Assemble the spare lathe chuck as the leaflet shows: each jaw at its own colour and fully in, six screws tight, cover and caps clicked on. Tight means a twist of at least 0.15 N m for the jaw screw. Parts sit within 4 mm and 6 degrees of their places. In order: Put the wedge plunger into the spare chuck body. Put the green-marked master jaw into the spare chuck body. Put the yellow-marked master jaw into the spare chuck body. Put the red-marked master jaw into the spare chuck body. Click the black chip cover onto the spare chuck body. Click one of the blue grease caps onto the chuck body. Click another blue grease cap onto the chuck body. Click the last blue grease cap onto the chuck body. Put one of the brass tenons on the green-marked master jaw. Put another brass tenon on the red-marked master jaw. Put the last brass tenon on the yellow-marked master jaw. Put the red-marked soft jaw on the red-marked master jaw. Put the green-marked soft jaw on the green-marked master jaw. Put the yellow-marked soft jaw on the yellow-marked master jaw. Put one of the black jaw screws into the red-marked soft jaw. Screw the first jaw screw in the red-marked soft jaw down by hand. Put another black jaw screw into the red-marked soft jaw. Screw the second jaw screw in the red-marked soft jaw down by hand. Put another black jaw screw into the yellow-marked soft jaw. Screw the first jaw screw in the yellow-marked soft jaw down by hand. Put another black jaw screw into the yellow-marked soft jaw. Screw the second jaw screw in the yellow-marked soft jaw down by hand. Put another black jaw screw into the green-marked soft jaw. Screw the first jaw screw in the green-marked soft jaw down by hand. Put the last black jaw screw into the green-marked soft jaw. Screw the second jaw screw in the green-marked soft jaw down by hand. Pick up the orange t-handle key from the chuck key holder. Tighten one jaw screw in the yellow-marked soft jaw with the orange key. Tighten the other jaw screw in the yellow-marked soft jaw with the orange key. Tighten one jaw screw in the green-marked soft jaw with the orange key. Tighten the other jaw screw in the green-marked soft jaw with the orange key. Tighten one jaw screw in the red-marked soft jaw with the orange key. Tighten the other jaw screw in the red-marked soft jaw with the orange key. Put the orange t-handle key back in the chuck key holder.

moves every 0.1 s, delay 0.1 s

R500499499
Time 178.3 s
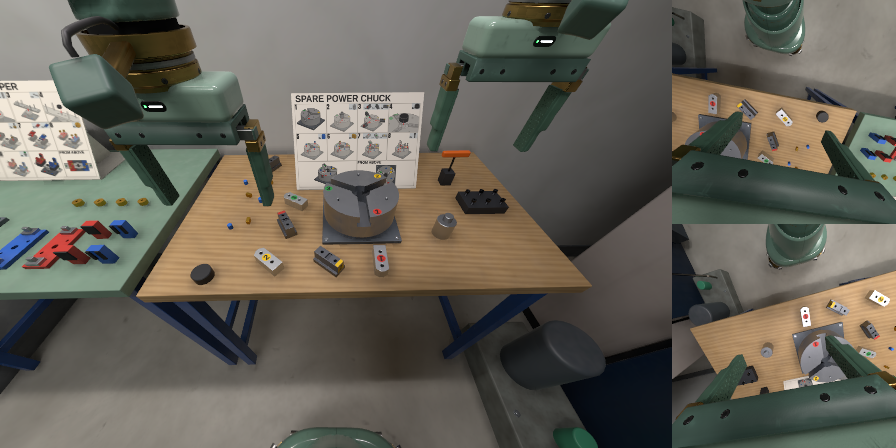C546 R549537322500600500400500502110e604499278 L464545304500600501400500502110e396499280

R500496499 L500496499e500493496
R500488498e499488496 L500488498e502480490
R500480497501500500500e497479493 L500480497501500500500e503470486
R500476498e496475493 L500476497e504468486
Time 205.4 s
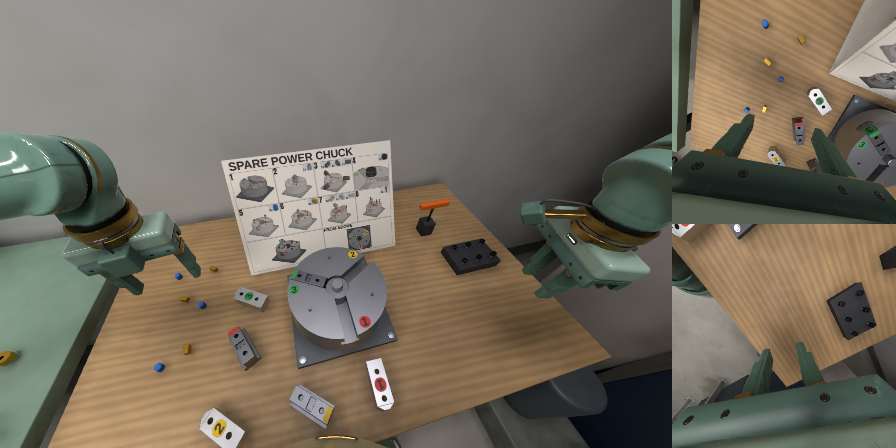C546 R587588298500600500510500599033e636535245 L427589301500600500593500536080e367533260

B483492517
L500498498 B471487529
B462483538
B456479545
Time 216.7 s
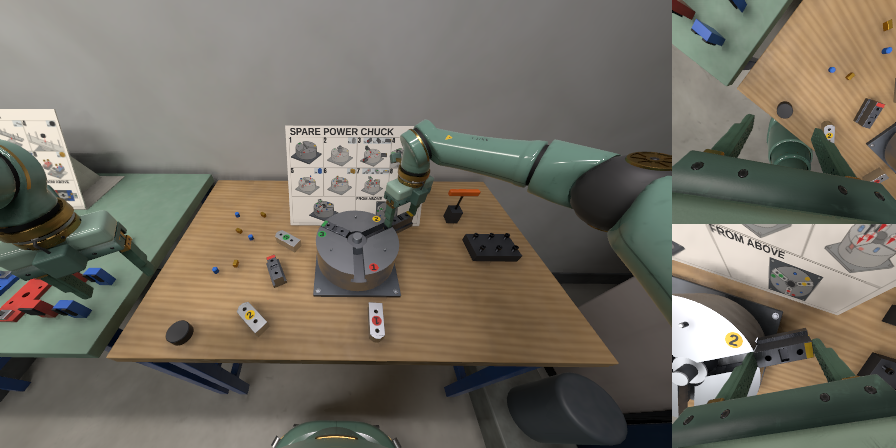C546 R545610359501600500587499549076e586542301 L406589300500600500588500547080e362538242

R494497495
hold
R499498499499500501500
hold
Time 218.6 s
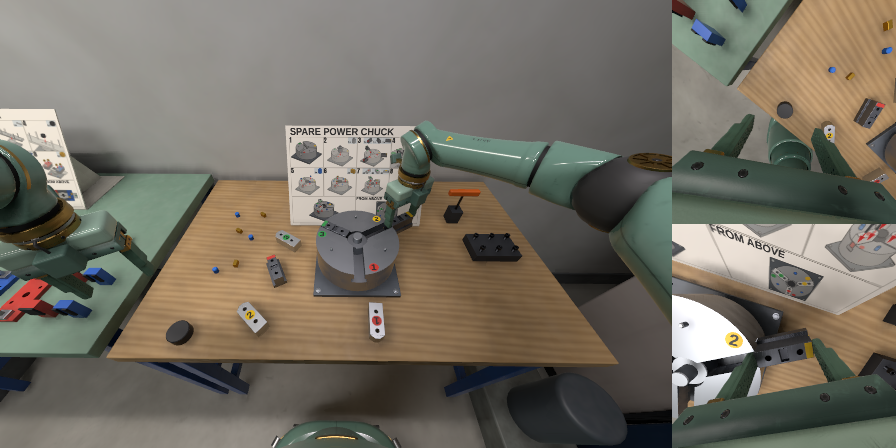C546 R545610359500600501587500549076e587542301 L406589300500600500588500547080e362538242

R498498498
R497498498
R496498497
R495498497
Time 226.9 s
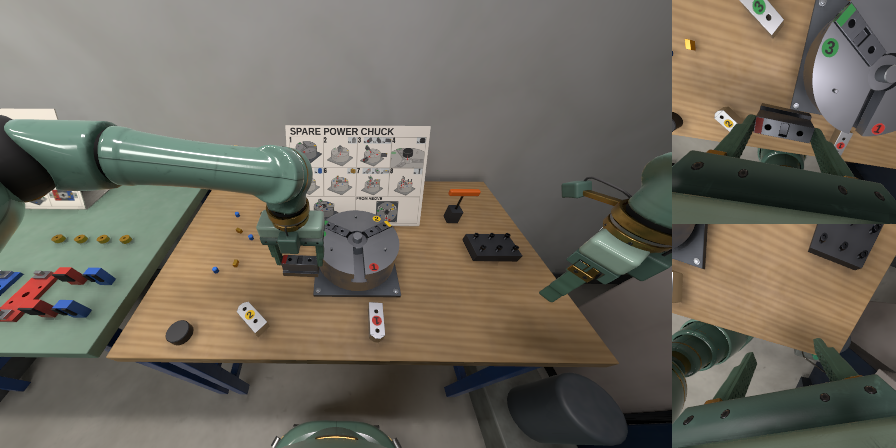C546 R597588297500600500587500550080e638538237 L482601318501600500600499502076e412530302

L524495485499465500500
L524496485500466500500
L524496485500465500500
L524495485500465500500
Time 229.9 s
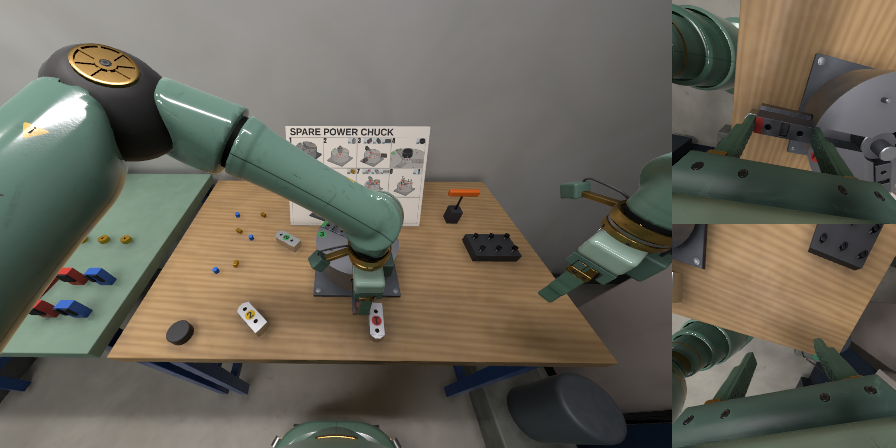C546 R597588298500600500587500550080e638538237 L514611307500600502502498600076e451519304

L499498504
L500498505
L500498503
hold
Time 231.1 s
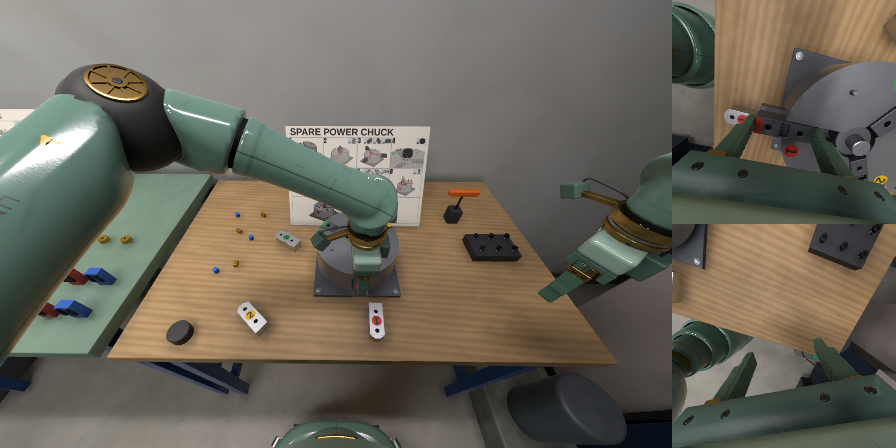C546 R597588298500600500587500550080e638538238 L514611318500600501502499600076e450523305

L501498516
L500497512
L500497508
hold
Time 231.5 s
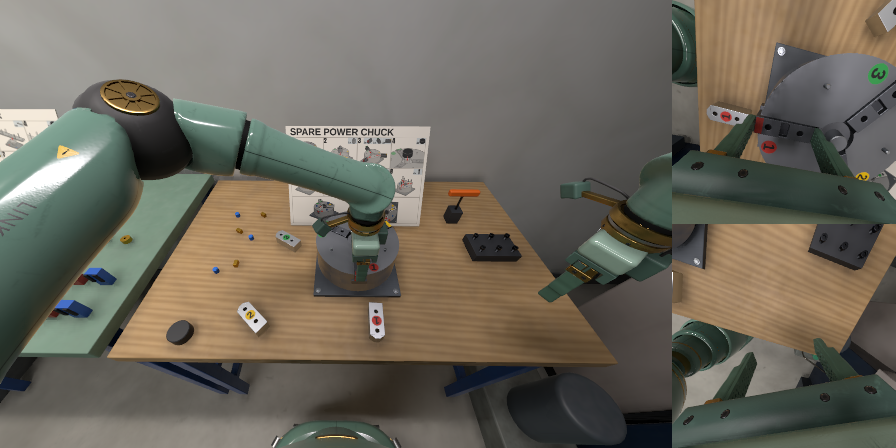C546 R597588298500600500587500550080e638538237 L514611325499600501502499600076e451526306

hold
hold
hold
L500499499500500500514
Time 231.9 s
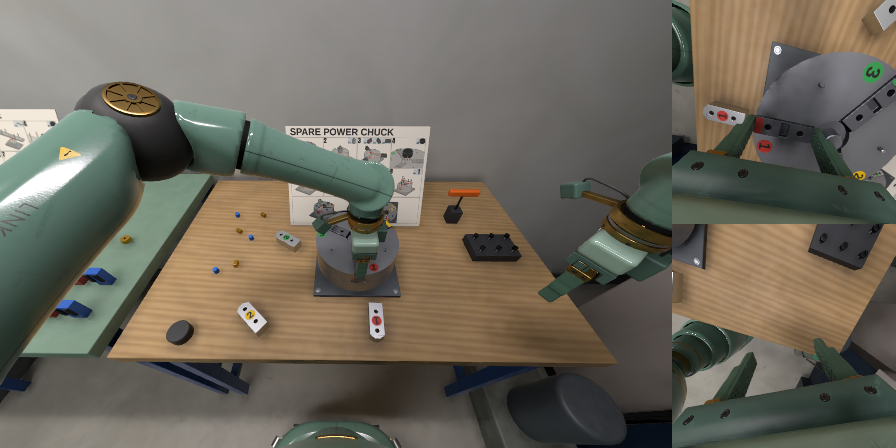C546 R597588298500600500587500550080e638538237 L514611326500600502502498600076e451526306

L500499499500500500504
L500497500
L500486501
L496476499
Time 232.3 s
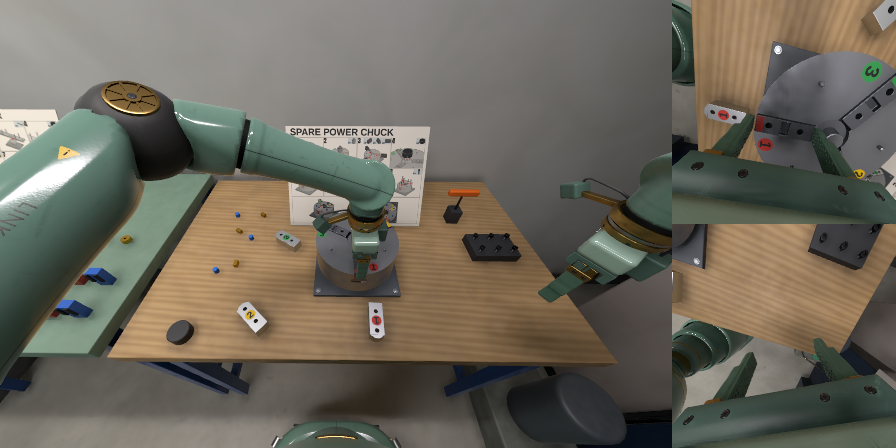C546 R597588298500600500587500550080e638538238 L514609326499600502502498600080e451526306

L478483492500501500500e477481498
L460498486500502500483e462486499
L451507484499502500500e455491498
L450509483499502500500
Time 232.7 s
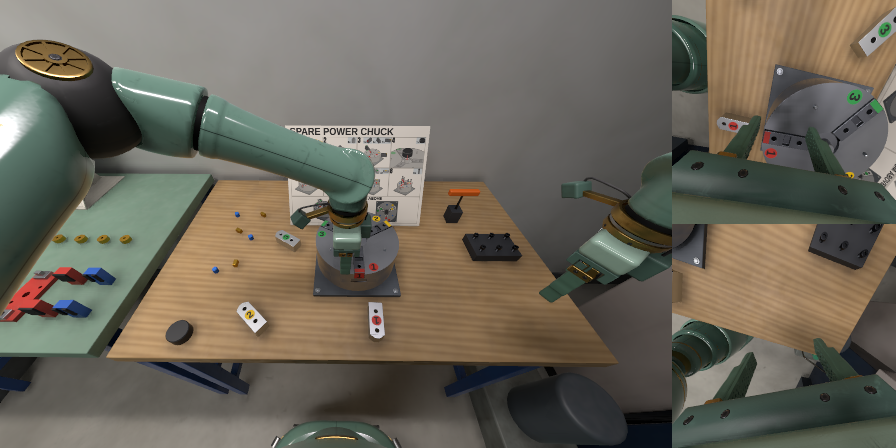C546 R597588297500600500587500550080e638538237 L503604322500600502504498600063e441519305

L450509483499503500500
L451509483
L450509483499502501500
L450509483499503501500
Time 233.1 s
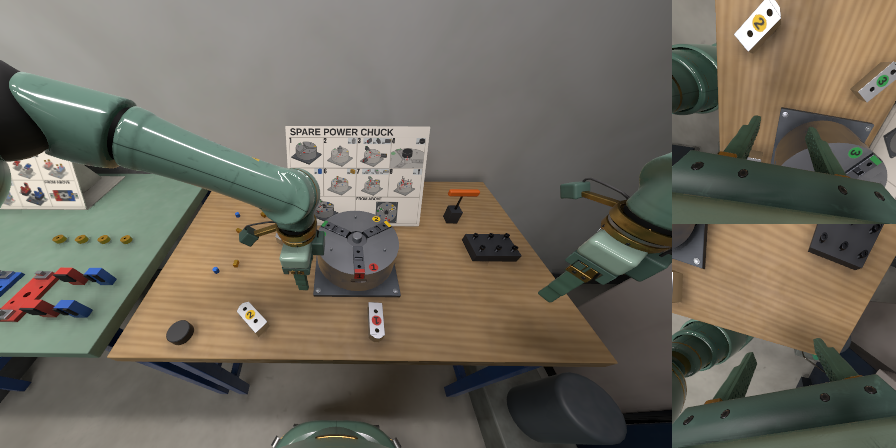C546 R597588298500600500587500550080e638538238 L481608316501600501507499600063e421518303

L449509483499503500500
L451509483499502500500e453511479
L450510483499502501500e449520474
L450510483500503501500e446526467
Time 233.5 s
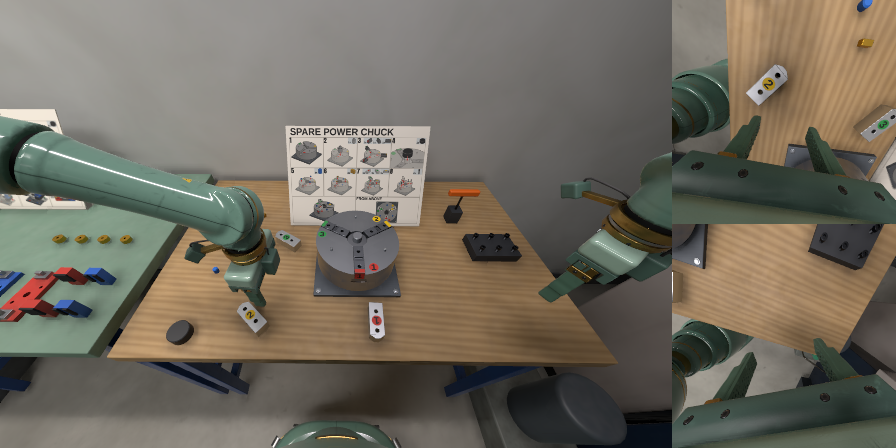C546 R597588298500600500587500550080e638537237 L460612309501600500511499599063e401520295

L451509483500503501500e449528461
L450509483500502501500e455525456
L450509483500502501500e460523451
L451510484500503500500e464521446
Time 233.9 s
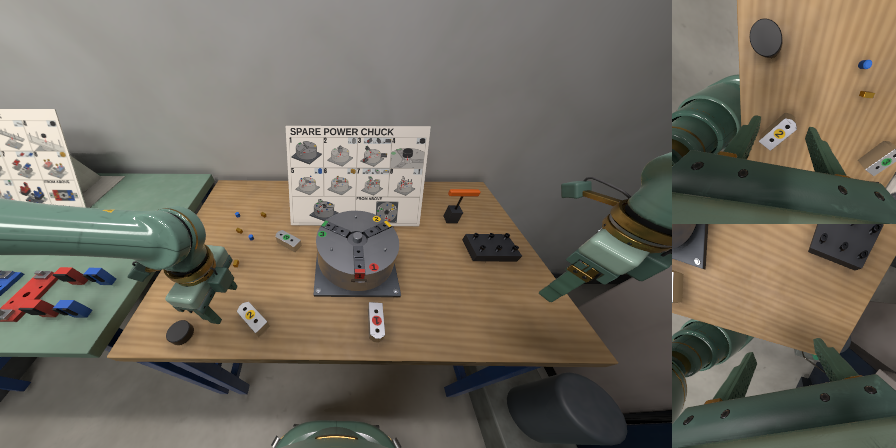C546 R597588298500600500587500550080e638538238 L438616302501600501514499599063e378532279

L450509484500503501500e471517445
L452510485500502501500
L465514488
L477517492499501501500
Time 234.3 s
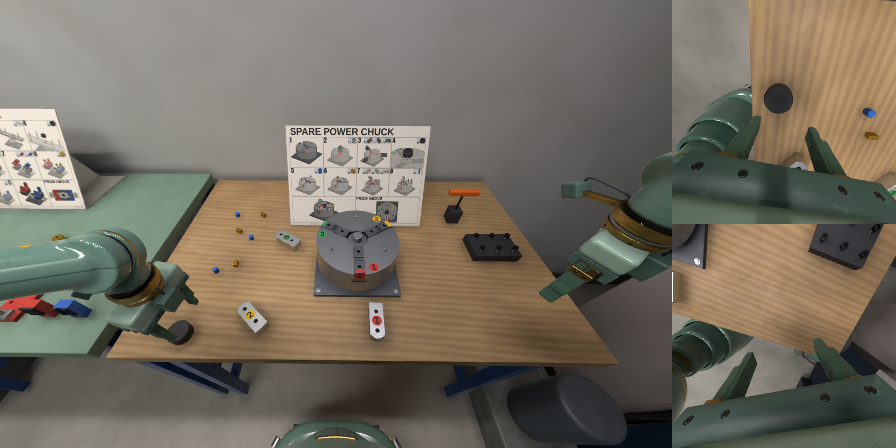C546 R597588298500600500587500550080e638538238 L418620295501600501518499598063e365539255

L489511497
hold
hold
hold
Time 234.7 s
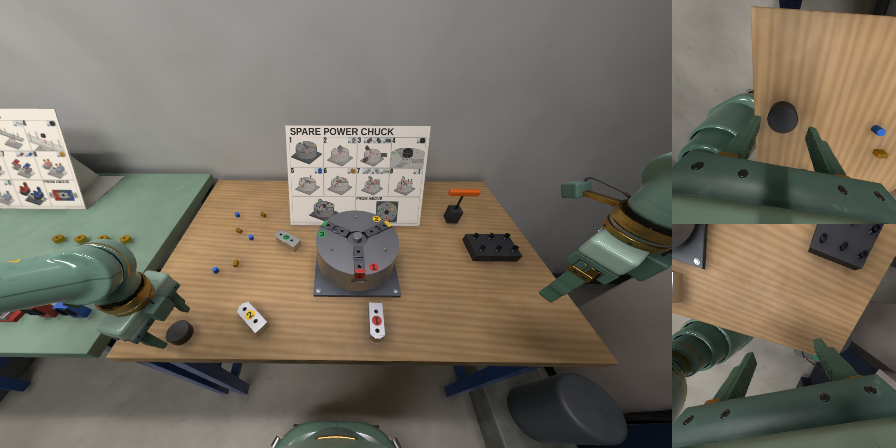C546 R597588297500600500587500550080e638538237 L413624294500600500519500598063e363541250

L499507499
L498513498501500500500
L499515498
L500513499
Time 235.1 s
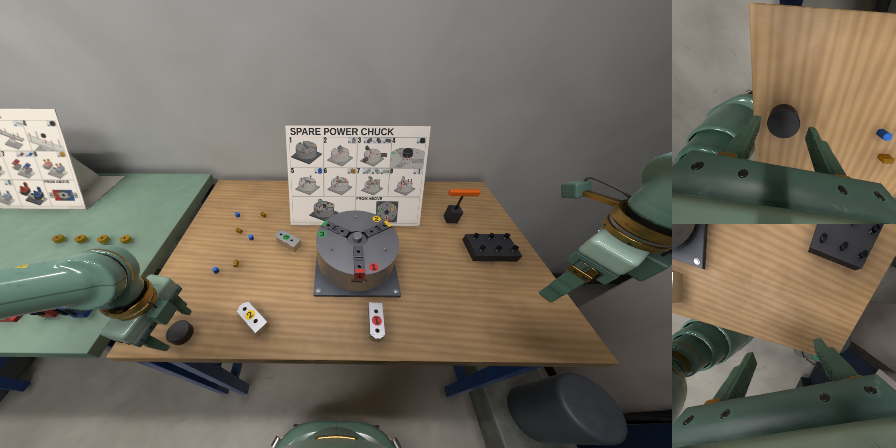C546 R597588297500600500587500550080e638538237 L413628294500600501519499598063e364542250

L500507500
L500502500
hold
L500500499500500500472
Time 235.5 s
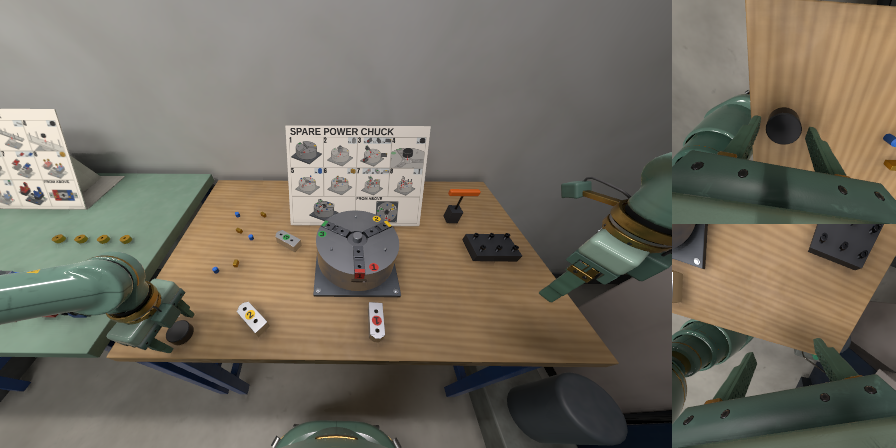C546 R597588298500600500587500550080e638538237 L413631294500600501519499598063e364543252

hold
hold
hold
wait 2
L501484501
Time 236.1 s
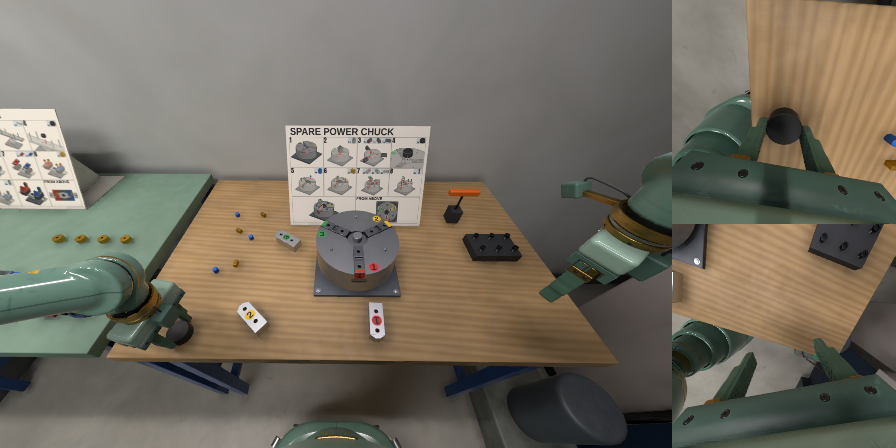C546 R597588298500600500587500550080e638538238 L413631293500600501519499598045e364543252

L504469502
L513461506
L524460512
L536469518
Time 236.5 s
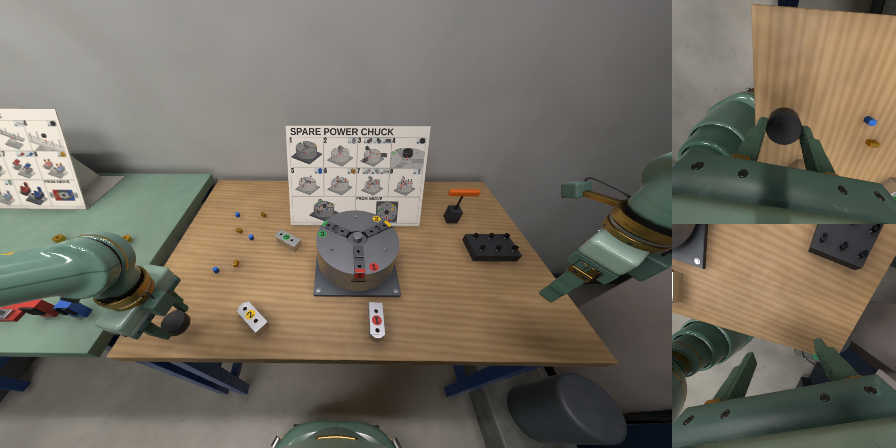C546 R597588298500600500587500550080e638538238 L417618296500600501519499598045e364541250

L544480521
L547486523
L548489523
L548490523
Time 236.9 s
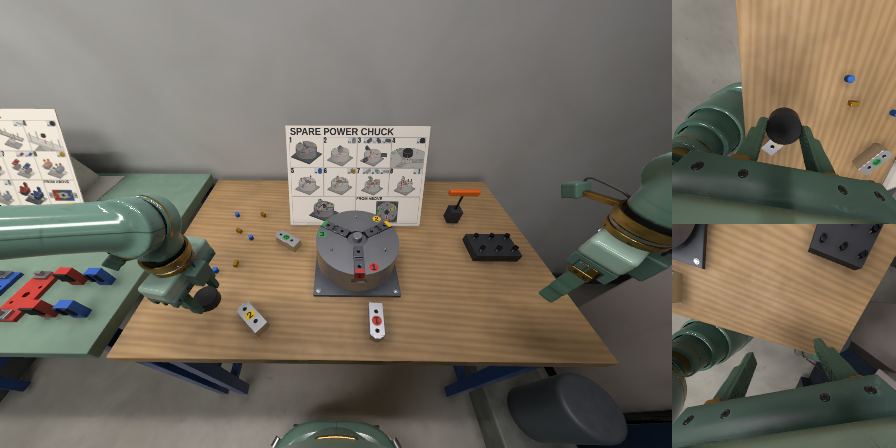C546 R597588297500600500587500550080e638538237 L436610305499600500519500598045e372535270

L549490523
L549490524
L548490524
L548490523
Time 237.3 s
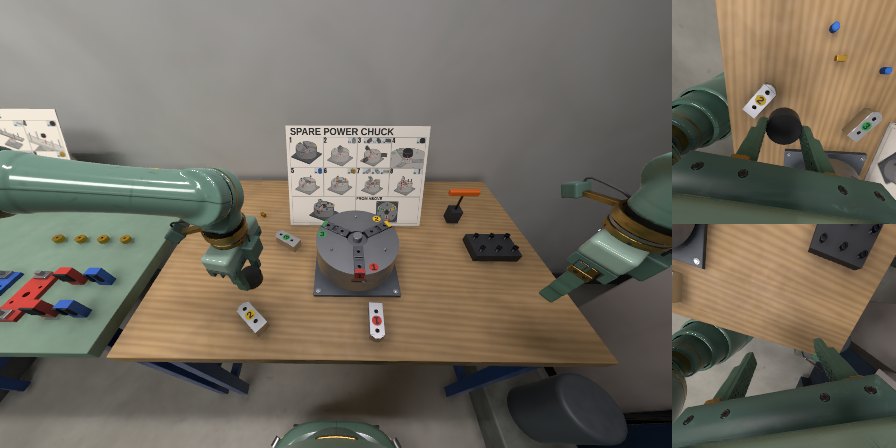C546 R597588297500600500587500550080e638538238 L457606315499600500519500598045e389530290

L548490523
L548490524
L548490524
L548490524
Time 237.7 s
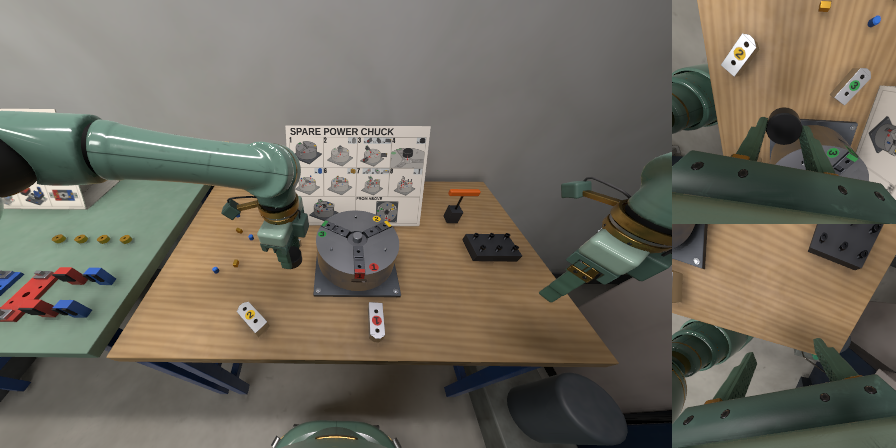C546 R597588298500600500587500550080e638538238 L478601325500600500519500598045e409528301

L548491524
L548491524
L548490524
L547491524
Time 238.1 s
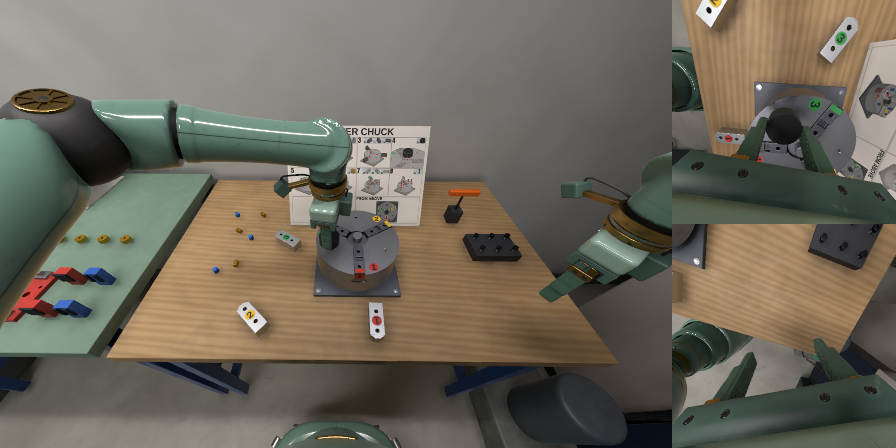C546 R597588297500600500587500550080e638538238 L499598335500600500519500598045e431528307

L543495522
L528506514
L511515506
L500512503
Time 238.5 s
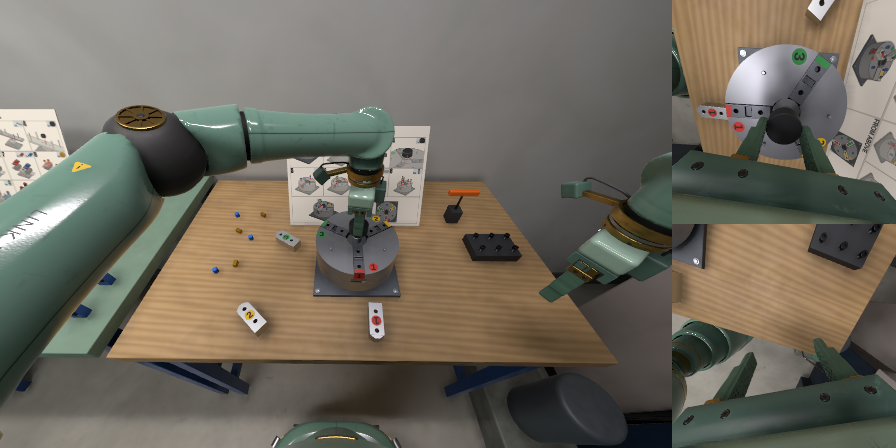C546 R597588298500600500587500550080e637538238 L514598342500600500519500598045e451532307

hold
L499500500
L500500499
hold
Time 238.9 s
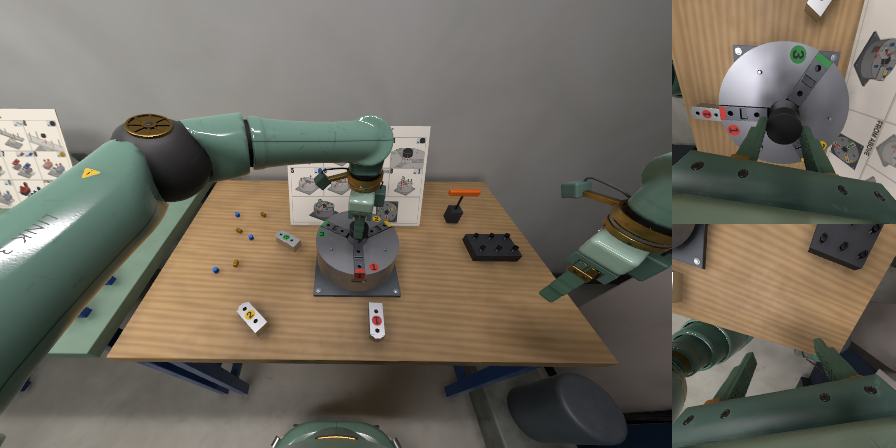C546 R597588298500600500587500550080e638538237 L514600342500600501519499598045e452534307

L499502500
L499503500
L499504499
L499504499
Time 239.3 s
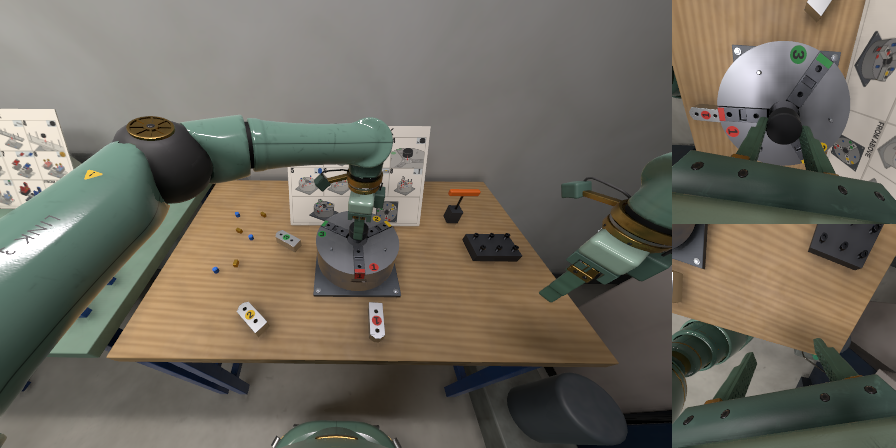C546 R597588297500600500587500550080e638538237 L514601342500600501519499598045e452534307

L499505499
L499505500
L500505500
L500505499
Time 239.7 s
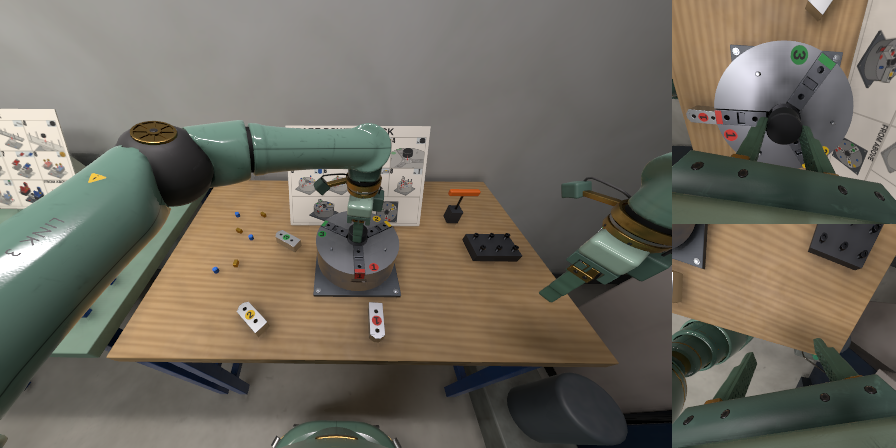C546 R597588298500600500587500550080e638538237 L514604342500600501519499598045e451536307

L500505499
L500505499
L500505499
L500505499
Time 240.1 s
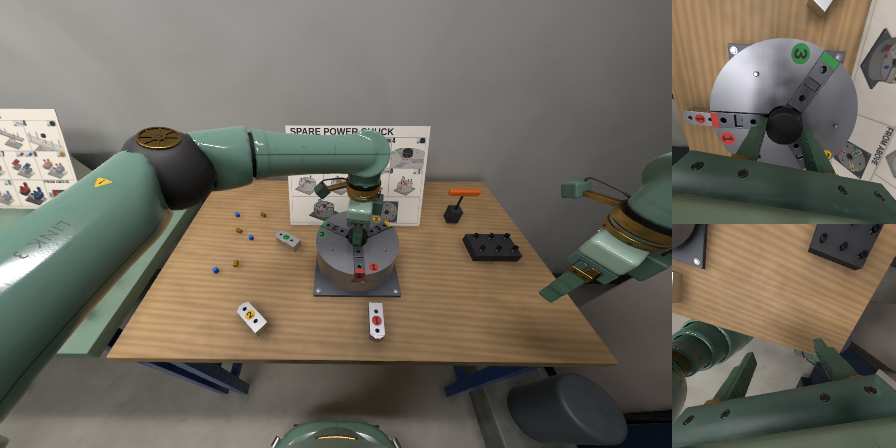C546 R597588297500600500587500550080e638538237 L514606342500600501519499598045e452537307

L500505499e502500500
L500504499
L500504499
L500500500
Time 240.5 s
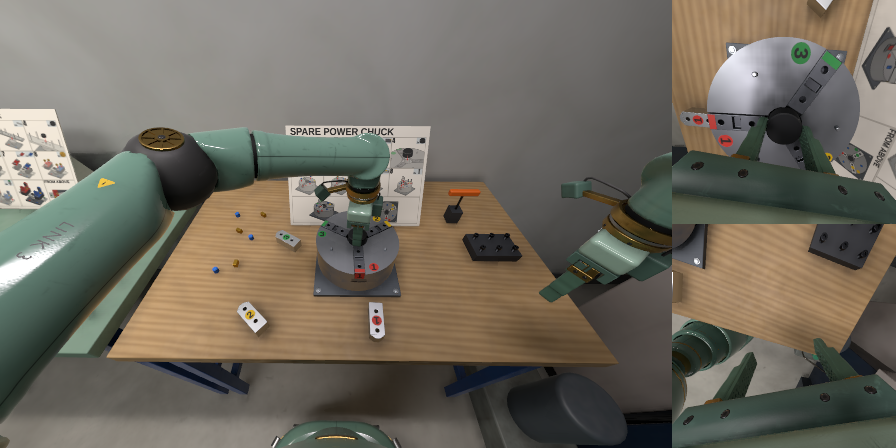C546 R597588298500600500587500550080e638538238 L514607342500600501519499598045e452537307

L500500499
hold
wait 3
L500500499500500500514
L500500499500500500511
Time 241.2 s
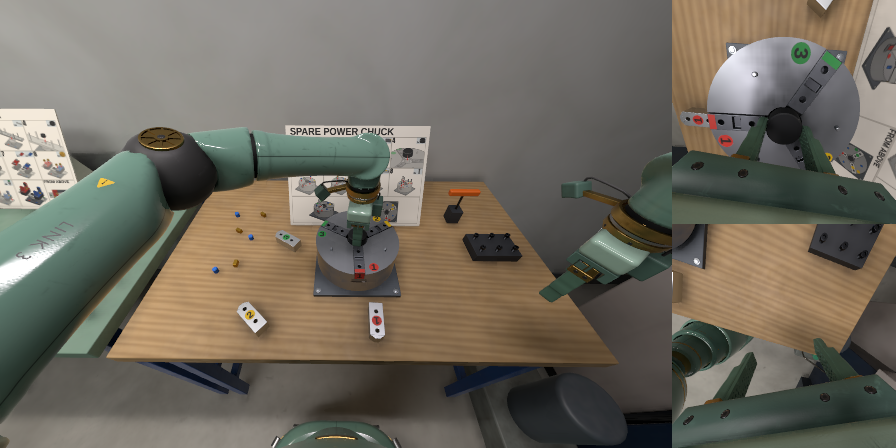C546 R597588297500600500587500550080e638538237 L514607342500600501519499598051e452537307

L500498499
L499487499
L496475500
L481481498
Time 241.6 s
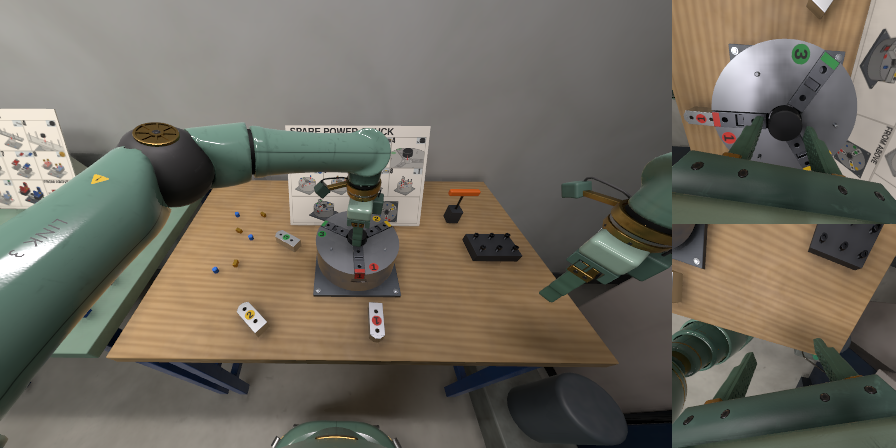C546 R597588297500600500587500550080e638538237 L514604342500600501519499598056e452536307

L461496496499500500472
L450508496
L447513496
L448515495e453503495
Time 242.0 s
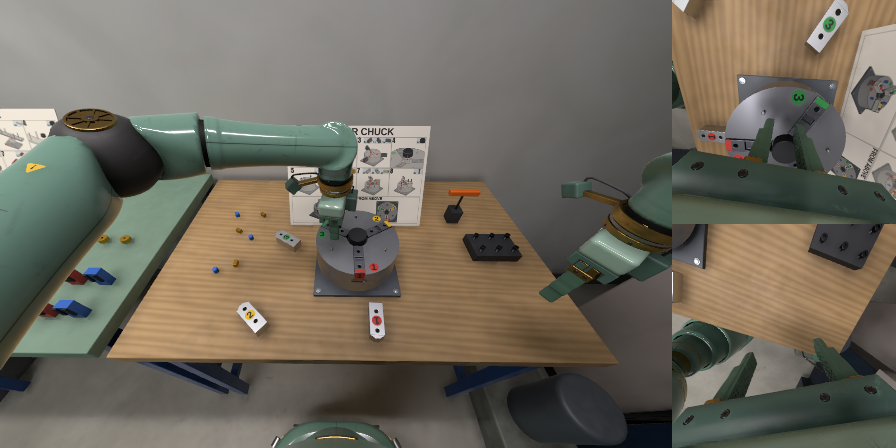C546 R597588297500600500587500550080e638538237 L497603341500600501519499598028e437533308

L449515495
L449515495
L449515495
L448515495
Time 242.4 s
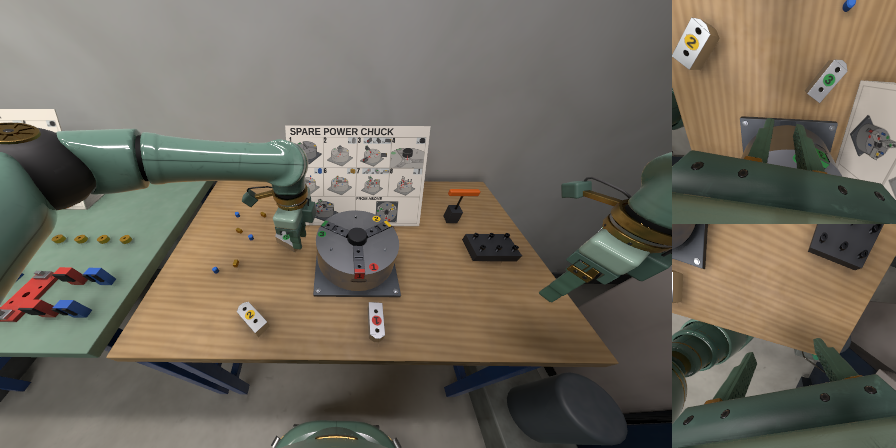C546 R597588298500600500587500550080e638538237 L478609339500600501519499598028e416535305

L449514495
L449515495
L449515495
L449515496
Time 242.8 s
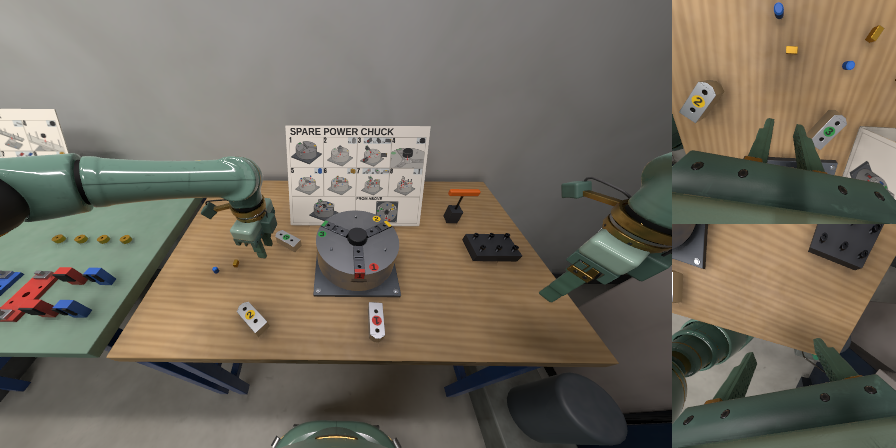C546 R597588297500600500587500550080e638538237 L452616337500600500519500598028e399539297

L450515496e472505478
L449514496
L449514495
L456512495
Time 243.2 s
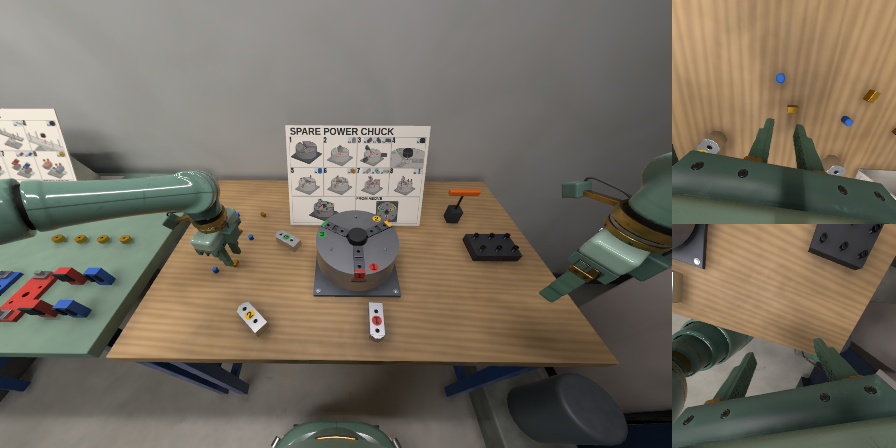C546 R597588297500600500587500550080e638538237 L430623336500600500519500598028e385542287

L466509497
L480506499
L493502500
hold
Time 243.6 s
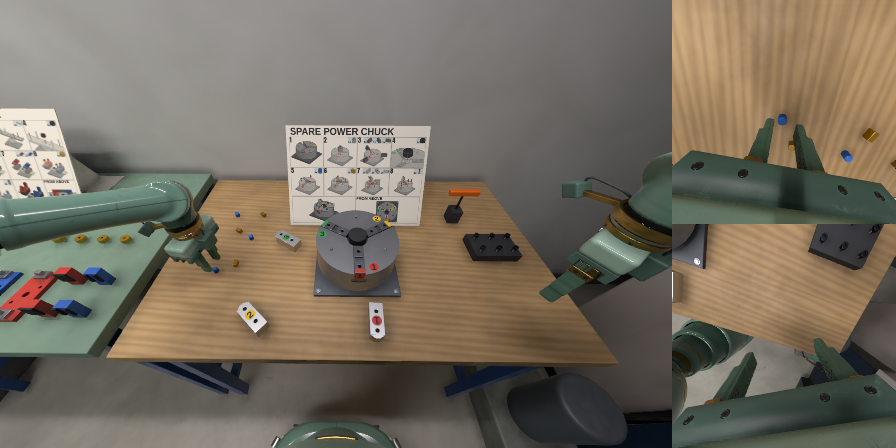C546 R597588297500600500587500550080e638538237 L418626335500600500519500598028e379545280

hold
L500506498
L500513497
L501515498
